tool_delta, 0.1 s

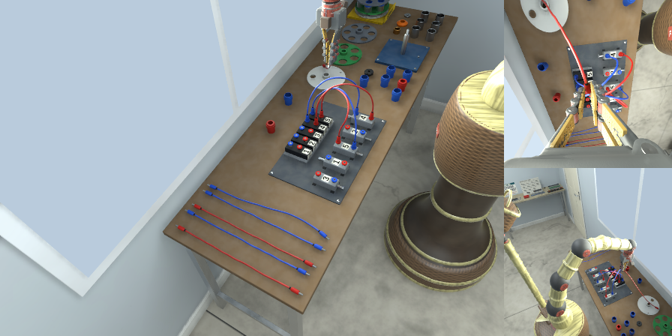R 190 852 1177, 0 99 -15, 81 -8 -59, 12. Base. Camera 2012, -9 78 62, 99 11 0

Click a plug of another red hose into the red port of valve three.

R438513506500510499488
